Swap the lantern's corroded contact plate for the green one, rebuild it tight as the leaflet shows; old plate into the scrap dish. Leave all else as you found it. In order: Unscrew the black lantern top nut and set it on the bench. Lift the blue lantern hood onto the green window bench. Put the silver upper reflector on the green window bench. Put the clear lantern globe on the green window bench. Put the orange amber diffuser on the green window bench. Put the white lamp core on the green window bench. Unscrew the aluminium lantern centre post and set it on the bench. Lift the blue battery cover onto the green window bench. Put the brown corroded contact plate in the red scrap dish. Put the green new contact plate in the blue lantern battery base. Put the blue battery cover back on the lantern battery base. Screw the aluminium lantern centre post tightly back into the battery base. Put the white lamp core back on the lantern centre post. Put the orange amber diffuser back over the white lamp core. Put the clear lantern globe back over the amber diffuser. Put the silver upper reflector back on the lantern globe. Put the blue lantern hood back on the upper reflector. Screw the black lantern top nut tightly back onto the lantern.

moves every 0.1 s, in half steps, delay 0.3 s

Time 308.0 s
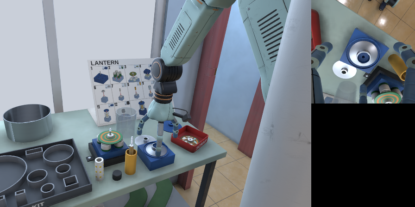C525 R512605404500600499414499450134t500426647i564537647m435538647e539473360

R500538500502500500500i497498500m503498500
R500522500t500501500i497498500
Rt500497500i497498500m503498500
Ri497498500
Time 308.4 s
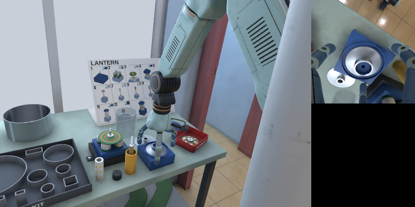C525 R512615405500600500414500450123t500431647i560535647m439535647e535479365

R500500500i497498500m503498500
R500502500i496498500m503498500
Ri496498500
Rt500505500i498499500m502499500
Rt500511501i490495501m509495501
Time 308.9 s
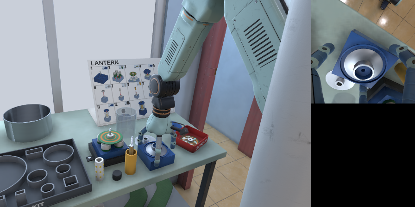C525 R512616405500600500414500450120t500428647i557533647m442533647e535479366

Rt500517501i482490501m518490501
R500502500t500518501i476487500m524487501
Rm524489500
hold
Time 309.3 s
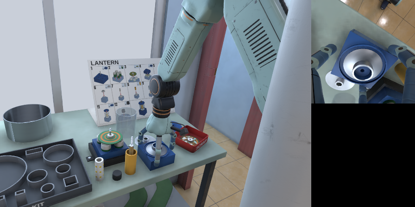C525 R512616405500600500414500450109t500438648i555529647m443530647e535479366

Rm523491500
hold
Ri477491499
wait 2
R500490500m524491500
R500474500
R498448500
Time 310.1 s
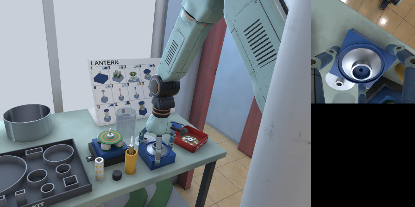C525 R512616405500600500414500450106t500441648i554528647m444528647e535479366

R496426500
R488408499i476491499m524492500
R478404501
R464406502498498500500i476492499
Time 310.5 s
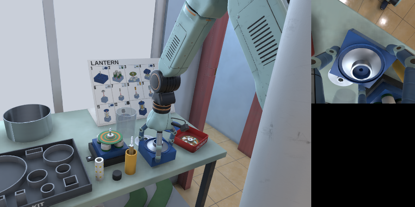C525 R511608405500600500414500450106t500441648i554528647m444528647e538473360

R452408502
R440418503
R430426502
R420440503500498500500
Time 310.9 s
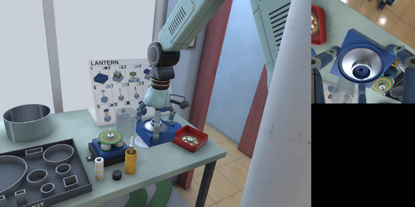C525 R504584405500600500414500449106t500441648i554528647m444529647e542467350

R410456503
R404486503
R406518503
R426554503
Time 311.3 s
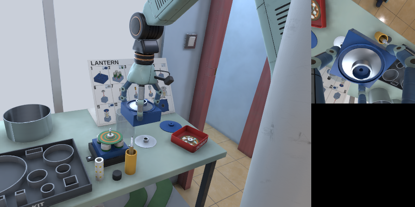C525 R489572405500600500414500449106t500441648i554528647m444529647e537467348

R452578500
R476588499
R494582501
R502566500
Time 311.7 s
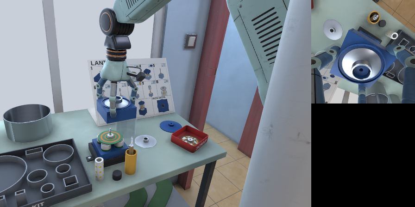C525 R471578405501600500414500448106t500441648i554528647m444529647e525476354

R502546500
R500522500i476493499
Rm524493500
R502500500
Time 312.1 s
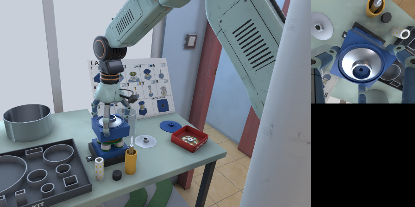C525 R469594405500600500414500448106t500441648i554528647m444529647e521482358

hold
R500500500t500509500m525492500
R500502500i475492499
R500504500
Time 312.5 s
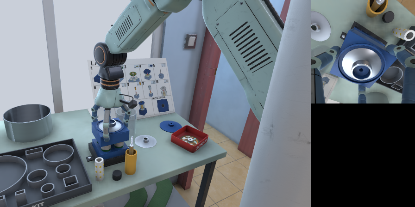C525 R469596405500600500414500448106t500441648i554528647m444529647e521482358

R500506500
R500506500
R500504500i475493499m525493500
R500504500
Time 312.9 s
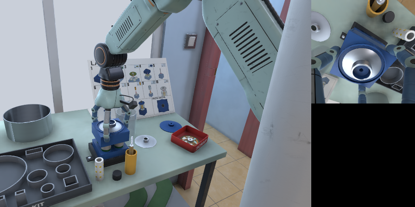C525 R469597405500600500414500448106t500441648i554528647m444529647e520482359

R502508500
R502510500
R500510500
R500510500
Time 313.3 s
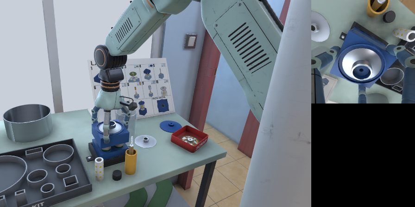C525 R469598405500600500414500448106t500442648i554529647m444529647e520483359

R500510500
R500510500
R500512500
R500512500
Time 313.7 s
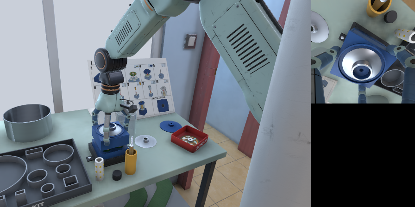C525 R469601405500600500414500448106t500442648i554529647m444529647e519484360

R500508500
R500504500
R500504500
R500506500m526493500
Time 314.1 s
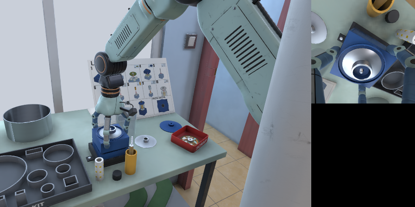C525 R469603405500600500414500448106t500442648i554529647m444529647e519485361

R500506500
hold
R500506500
hold
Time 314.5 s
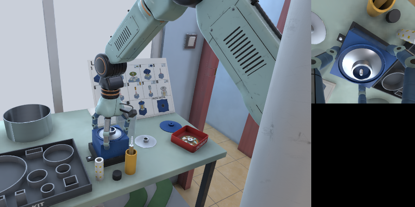C525 R469604406500600500414500449106t500442648i554529647m444529647e518485361

hold
Rt500507500i478491500m522491500
Rt500499501i488497502m513496502
Rt500488501i500504503m500504503
Rt500481499i513511500m488510500
R502506500500500498500t500482498i513510499m489509499
R500502498i513508497m488508497
Rt500495499i507504498
R500498500t500497500i504502499
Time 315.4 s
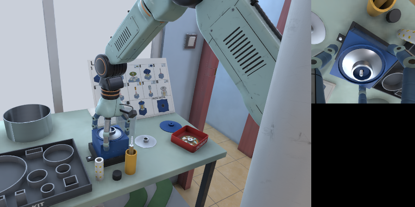C525 R469605406500600500414500449127t500427648i561536649m438535649e518486361

Rt500497500m499501500
hold
R500492500
R500474500
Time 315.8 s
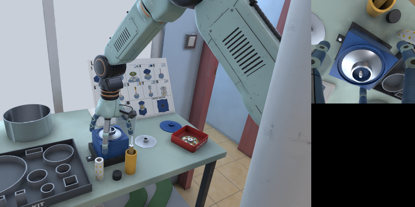C525 R469604405500600500414500448142t500419647i571541646m429541646e518486361

R500452500
R500436500
R500438500t500512500i489494500m510494500
R500450500
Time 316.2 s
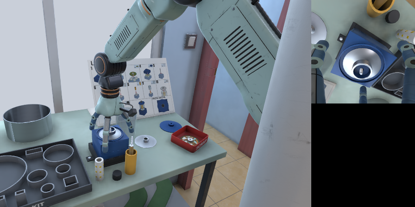C525 R469599405500600500414500449142t500418647i571541646m429541647e520483359

R500462498500498500500t500510499i490494499m509495499
R502466498500496500500t500507499i491494499m509495499
R504466496500496500500t500506500i490494500m510494500
R505466495498496498500t500506500i489493500m510494500
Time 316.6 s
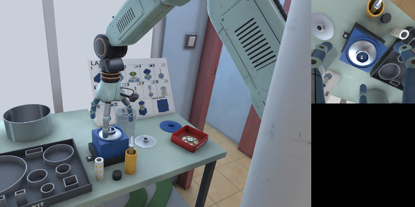C525 R470588405500600500414500448126t500428647i561536647m438536647e523478356

R507468493500494500500t500506500i489493500m511494500
R509468493500494500500t500507500i489494500m510494500
R511470491500494500500t500508500i489494500m510494500
R511470491500494500500t500509500i489494500m510494500
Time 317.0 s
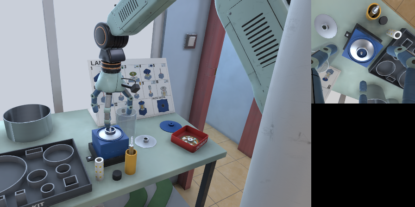C525 R470581404500600500416500446104t500436647i550529646m449529647e526475353

R513470488500492498500t500509500i490494500m510494500
R513472486498492498500t500509500i490494500m510494500
R514474486498494500500t500509500i490494500m510494500
R518474484500494500500t500511500i490494500m511494500
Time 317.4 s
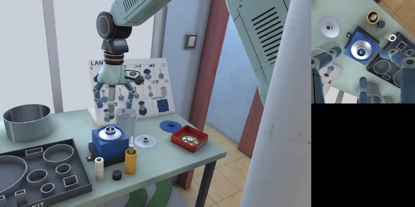C525 R473573402500600500420501441076t500447647i535520646m462522647e530471349

R518478484500494500500t500512500i490494500m511494500
R520480482500494500500t500512500i491495500m511494500
R522482479500494500500t500513500i496498500m505497500
R522486479500492500500t500513500i497498500m504497500
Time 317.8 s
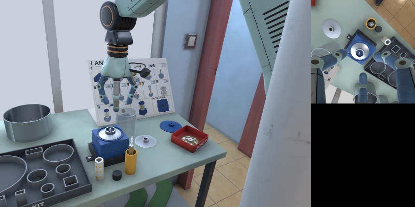C525 R476568399500600500422500437053t500458647i525515647m473516647e534468346

R524494479500492498500t500507500
R526500479500494498500t500504498i492496497m508495497
R524506479498494500500t500504500i499500500m501500500
R522512479498494500500t500507498i493496497m507496497
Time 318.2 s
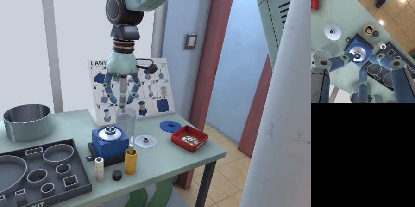C525 R481565394500600500426500433032t500474647i519511647m480511647e539464341

R520520482500494500500t500512496i489493494m512493494
R516524484500494500500t500501500i503501501m498502501
R513526488500494500500t500497502
R511530491500492500500
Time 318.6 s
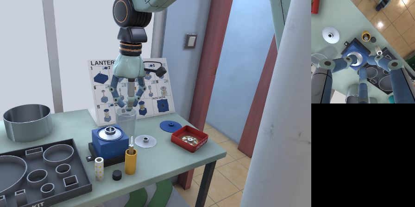C525 R486567390500600500429500430019t500480646i514508645m486508645e542462338

R509532491500492500500
R507534493500494500500
R505532495500496500500m499500500
R504534498500496500500
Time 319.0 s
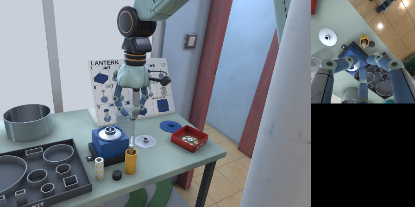C525 R489573387500600500433500426024t500479647i517510646m483510646e542462339

R502532498
R502530500500498500500
R502522500
hold
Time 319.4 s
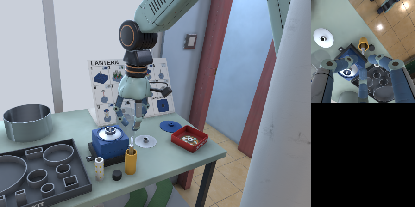C525 R490581386500600500435500424026t500479647i518510646m482510647e540464341

hold
hold
R500514500
R500528500
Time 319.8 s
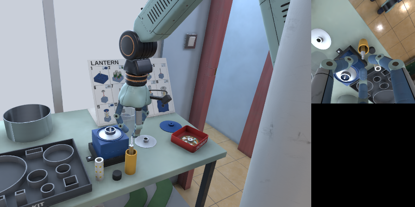C525 R490584386500600500436500423026t500479647i518510646m482510647e539465342

R500538500
R500546500
R500548500
R500542500t500505500i496498500m504498500
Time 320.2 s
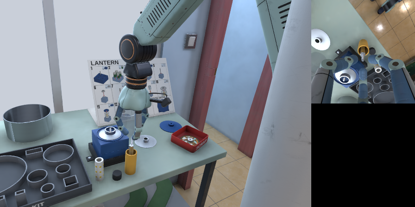C525 R490588386500600500436500423026t500479647i518510646m482510647e536466344

R500530500
R500518500t500505500i496498500m504498500
Rt500505500i496498500m504497500
Rt500505500i496498500m504497500
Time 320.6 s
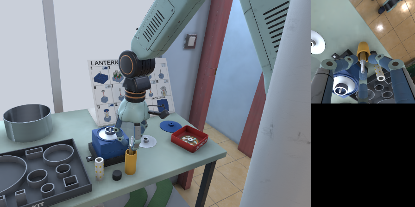C525 R490598386500600500436500423022t500481647i517509646m483510647e532470349

R500500500t500505500i496498500m504497500
Rt500501500i496498500m503499500
Rt500505497i494497496m507496496
Rt500513493i485491490m516491490
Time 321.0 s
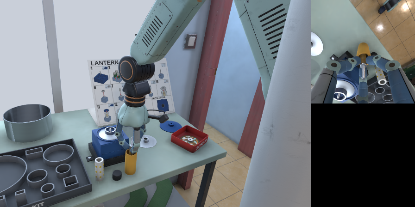C525 R490600386500600500436500423012t500487647i513507647m487507647e531470349

R500500500t500520487i476486482m525486481
R500488500t500521488i475486482m526485481
R500472500t500520488i476486482
R500450500
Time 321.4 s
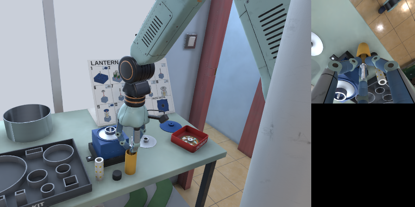C525 R490599386500600500436500423008t500489646i511506646m489506646e531470349

R500428500
R500418500
R496412502500496500500
R486414514500474498500
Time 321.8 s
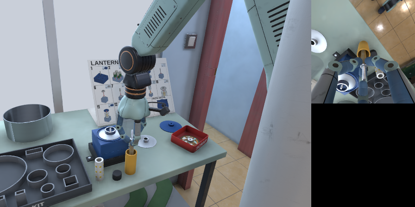C525 R490589386500600500436500423008t500490646i511506646m489506646e536466344

R471414528500450498500
R453428544498424500500
R438446558498406500500
R431468566500398500500
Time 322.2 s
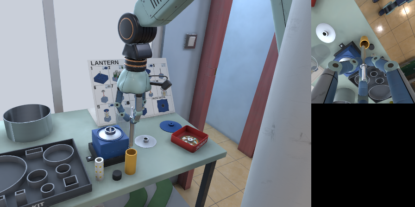C525 R487570389500600501452501412008t500490646i511506646m489506646e542463339

R433488564500400500500
R451508548500414500500
R471520528500432502500
R487514512500460502500
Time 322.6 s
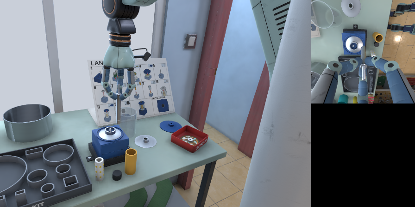C525 R474562402501600500523499403007t500490646i511506646m489506646e533469347

hold
hold
hold
R500506500
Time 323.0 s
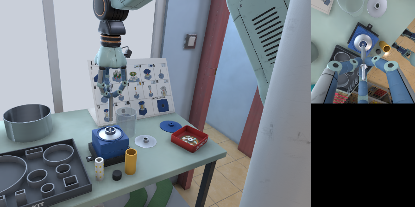C525 R470564406501600500553499415007t500490646i511506646m489506646e529472351

R500510498
R500512498
R498510500
R500510500
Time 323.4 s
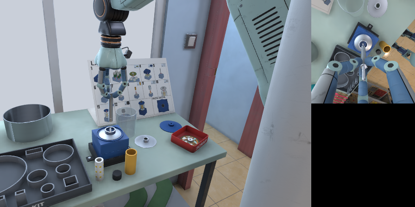C525 R470565406500600500552500415007t500490646i511506646m489506646e529472351

R500510500
R500510500
R500512500
R500512500t500519489m526486481
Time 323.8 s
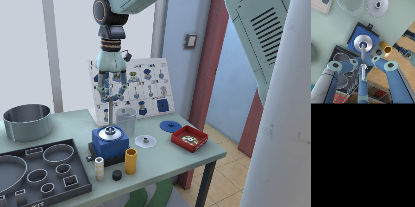C525 R470568406500600500552500415007t500490646i511506646m489506646e528473351

R500510500
R500510500
R500512500
R500510500
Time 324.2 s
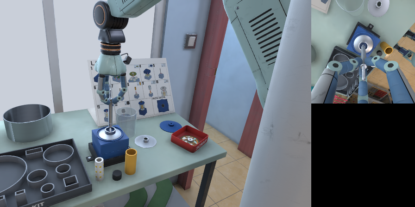C525 R470570406500600500552500415007t500490646i511506646m489506646e528474352

R500506500
R500504500
R500504500
R500506500
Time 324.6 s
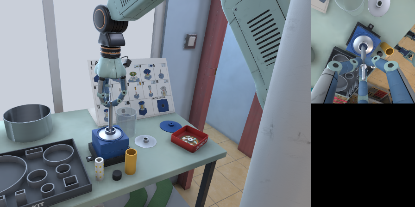C525 R470572406500600500552500415007t500490646i511506646m489506646e527474352

R500506500
R500504500
R500504500
R500506498
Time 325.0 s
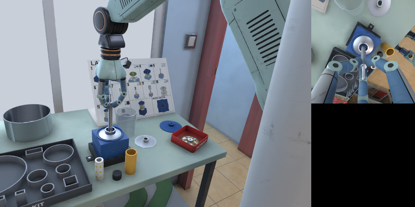C525 R470574406500600500552500415007t500490646i511506646m489506646e527474353

R500508498
R500500500
R500500498
hold
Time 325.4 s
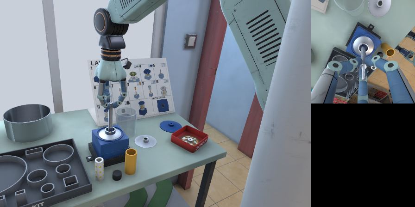C525 R470574406500600500552500415007t500489646i511506645m490506646e527475353

R500500498
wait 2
R500500498500548500500
R502502498500598500500
R502502498500616500500
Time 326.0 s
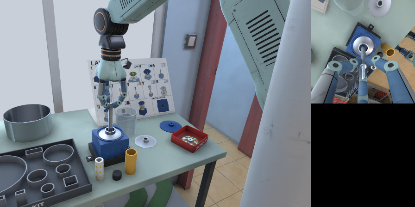C525 R470574406500600500552500415007t500489646i511506645m490506646e527475353

R502502498500620500500
R502502498500620500500
R502502498500618500500
R500502496500620500500
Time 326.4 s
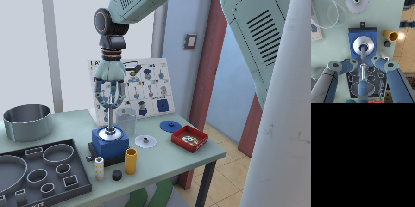C525 R470574406500600500465500406007t500489646i511506645m489506646e527474353

R500502496500618500500
R500502498498618500500
R500502496498618500500
R500502496498616498500
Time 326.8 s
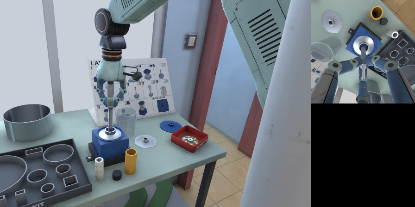C525 R470574406499600501409500458007t500489646i511506645m489506646e528474352

R500502496500618500500
R500502498500620500500
R500502496500618500500
R498502498498616500500
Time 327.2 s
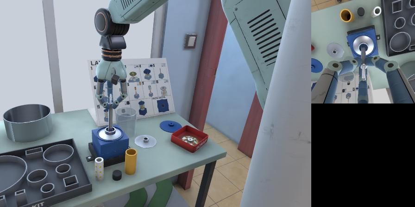C525 R470574406500600501410500544007t500489646i511506645m489506646e527474352

R498502498498616500500
R498502498500616500500
R498502498500618500500
R498502498500616500500
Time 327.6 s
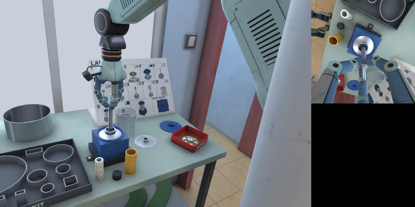C525 R470574406500600500478500598007t500490646i511506645m489506646e527474352

R498502498500618500500
R500502498500616500500
R500502498500616500500
R500502500500616500500
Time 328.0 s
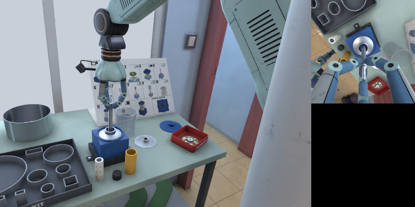C525 R470574406500600500571500571007t500490646i511506645m490506646e527474352

R500502500500618500500t500514492i481490488m520489486
R500502498500618500500t500505498i493496497m507496497
R500502498500600500500t500499500i501500500m499501500
R500502498500516500500t500497500i502502500m497502500
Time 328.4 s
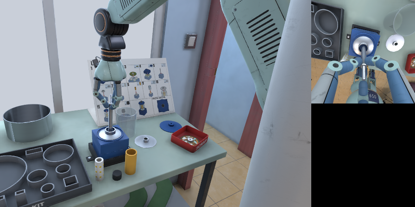C525 R470574406500600500599500489008t500489646i511506646m490506646e527474352

R502504498500428500500t500496500i503503500m496502500
R502502500500390500500
R500500500500384500500t500498499
R500500500500382500500t500498500m498500500
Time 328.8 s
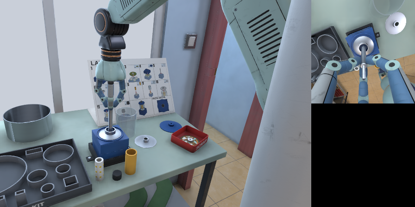C525 R470574406500600500599500486014t500486646i514508646m488508646e527474352

R500500500500380500500t500498500
R500500500500382500500m499500500
R500500500500380500500
R500500500500382500500t500499500m499501500
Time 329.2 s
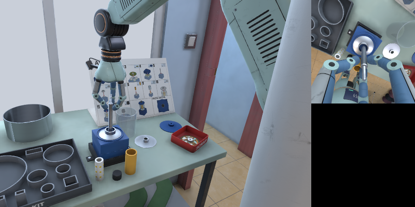C525 R470574406500600500574500567019t500483646i516509646m485509646e527474352

R500500500500382500500
R500500500500380500500
R500500500500382500500
R500500500500380500500
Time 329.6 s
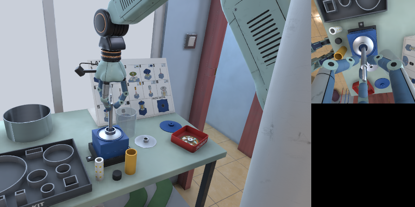C525 R470574406500600501482499598020t500482646i516509646m484509646e527474352

R500500500500382500500
R500500500500384500500
R500500500500382500500
R500500500500382500500
